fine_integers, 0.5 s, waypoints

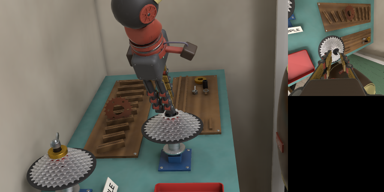R 477 70 184, -12 -44 -89, -26 -85 46, 32. Base. Camera 446 867 577, 9 -90 -43, -99 -4 -12
47705,6980,18427,26406,-3892,-713,3173,0,0,0

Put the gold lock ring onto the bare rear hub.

47130,4452,18207,29794,-4966,-258,6966,3,3,0
